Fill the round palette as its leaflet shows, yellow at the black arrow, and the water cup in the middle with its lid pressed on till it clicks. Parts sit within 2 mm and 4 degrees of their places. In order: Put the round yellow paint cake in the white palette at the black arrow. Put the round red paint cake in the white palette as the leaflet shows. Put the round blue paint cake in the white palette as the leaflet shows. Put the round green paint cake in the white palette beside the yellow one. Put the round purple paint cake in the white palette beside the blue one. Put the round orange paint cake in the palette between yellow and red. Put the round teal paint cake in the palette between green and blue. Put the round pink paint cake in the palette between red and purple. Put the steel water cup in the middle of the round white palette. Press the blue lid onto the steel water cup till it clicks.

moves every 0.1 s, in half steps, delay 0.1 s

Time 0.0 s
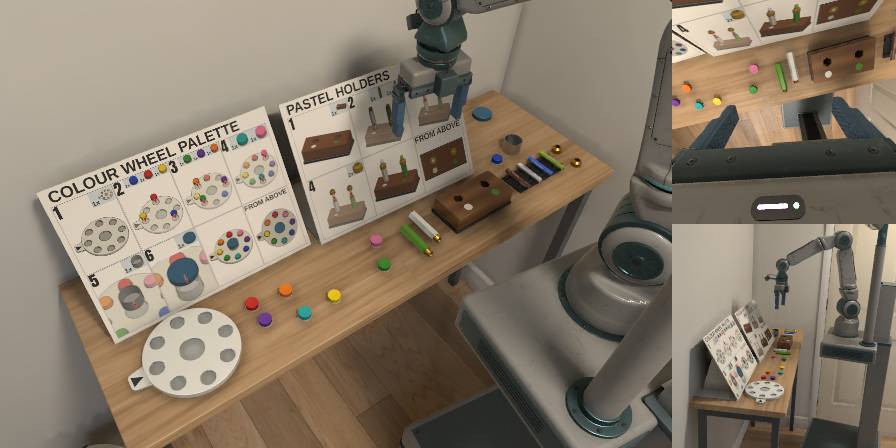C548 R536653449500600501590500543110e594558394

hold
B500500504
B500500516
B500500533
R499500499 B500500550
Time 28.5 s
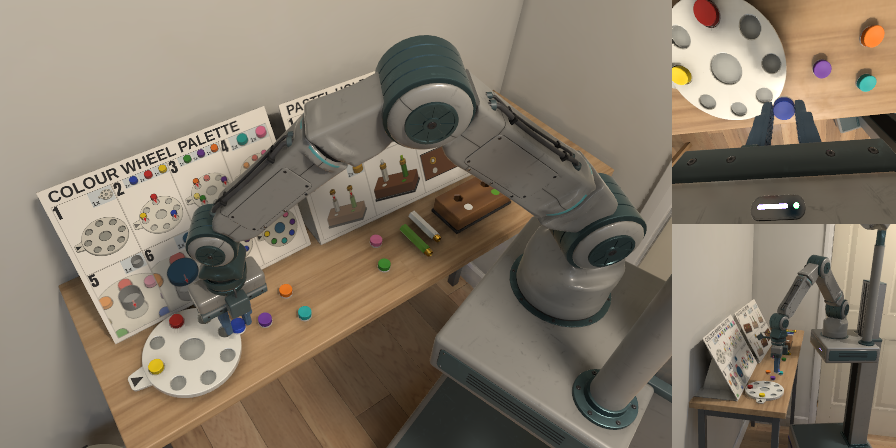C548 R450706373500600501583499555024e518591375

R479536481498500501500
R492528491
R499520498
R500514500
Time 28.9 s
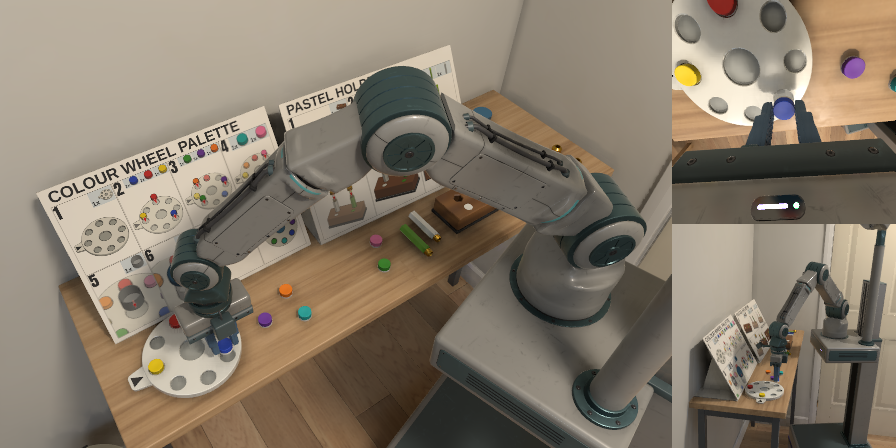C548 R447713370500600500583500555024e514596373

hold
hold
hold
R503510501
R502518499
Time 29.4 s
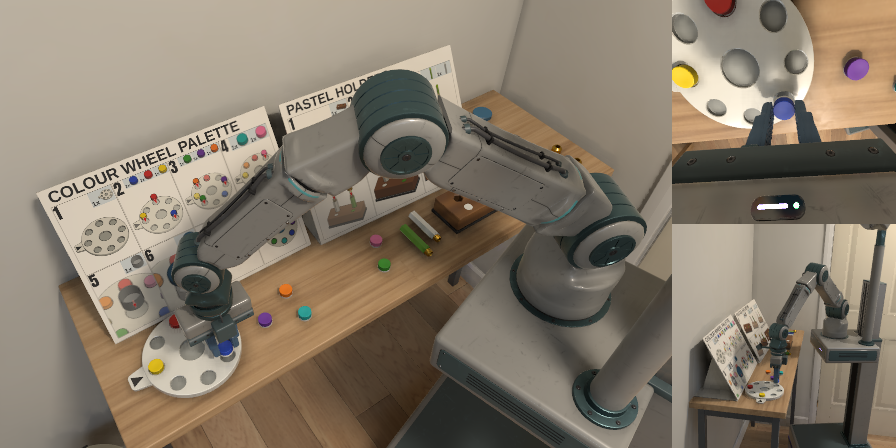C548 R447713370500600500583500555024e513597373

R502522499
R500518500
R500514500
R500510500
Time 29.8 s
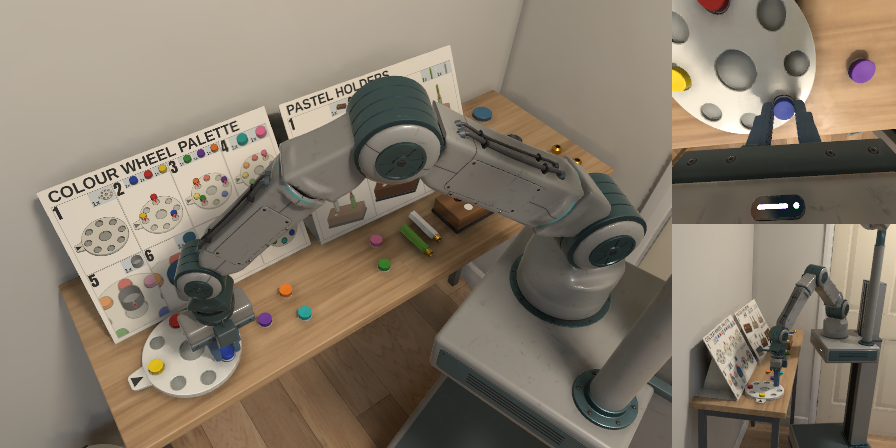C548 R448718370500600500583500555024e512599373

hold
hold
R501502502500500500515
R501502502500500500512
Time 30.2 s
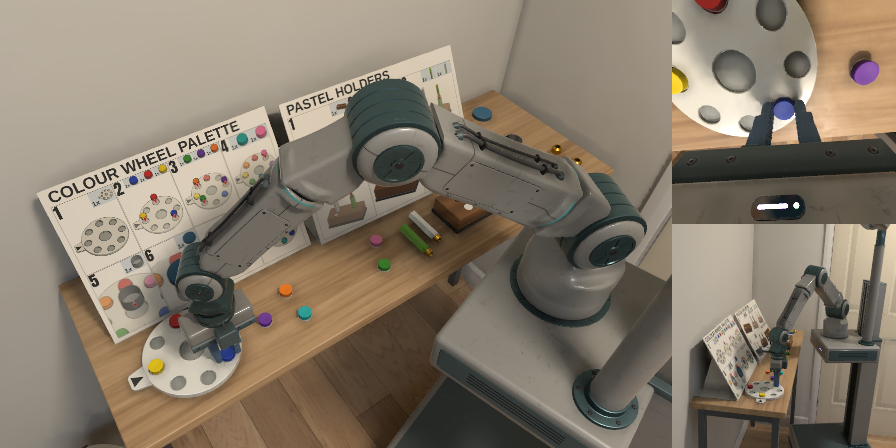C548 R448718370500600500583500555024e512599373

hold
hold
R500496500
R500480500
R503458503500500500505
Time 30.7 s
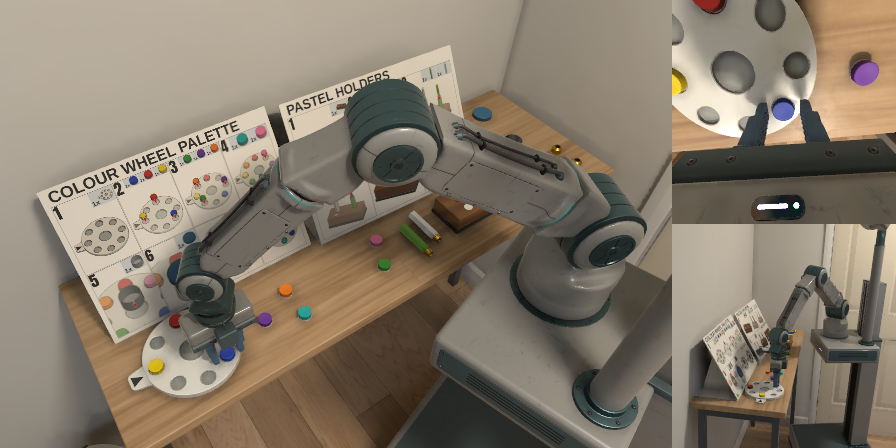C548 R448718370500600500583500555036e512599373

R520438515
R540428528
R564442547
R577466558
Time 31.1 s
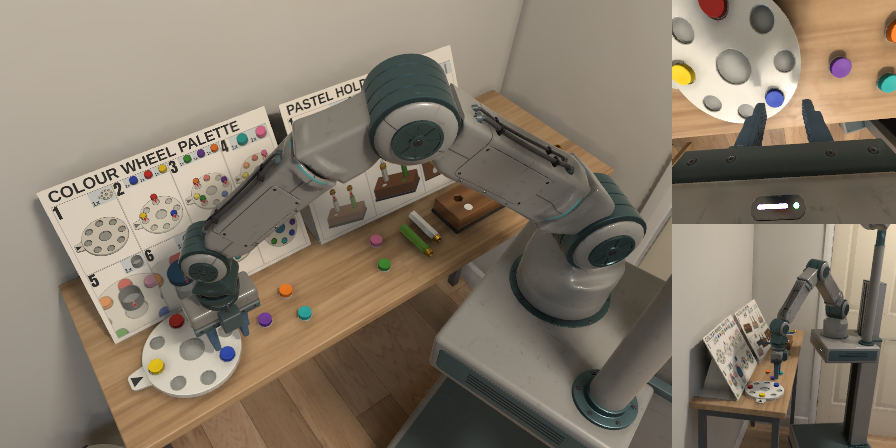C548 R453706374499600500583501556041e521587377

R585486566
R587494565501500497505
R589498564
R587500565
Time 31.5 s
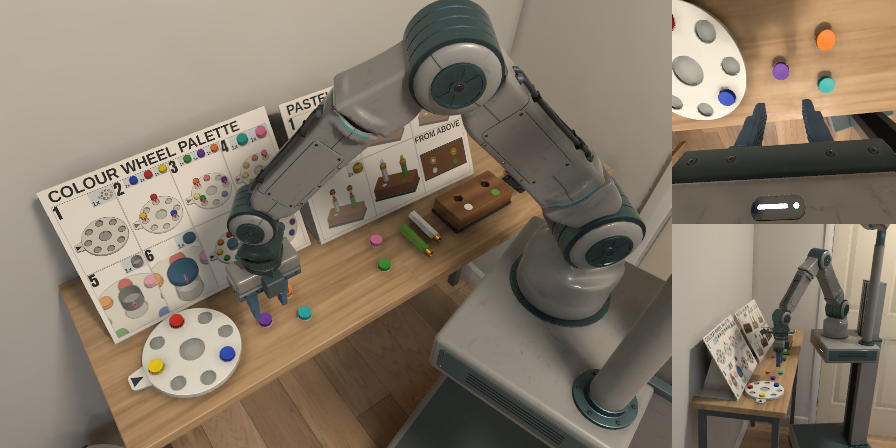C548 R469703385500600500583500555047e528579382

R587500565500500500500
R588500567
R589498566
R587498565500500500503
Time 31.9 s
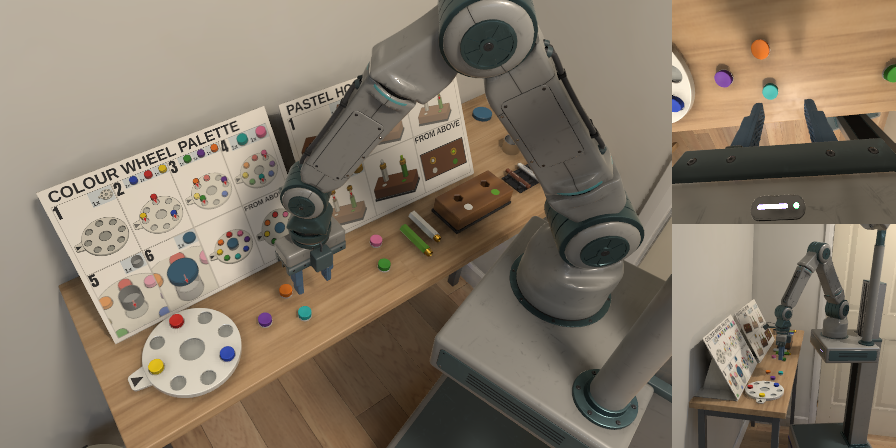C548 R487703399500600500583500556046e537572389

R587500565
R587502565502500499495
R586510563
R580520559
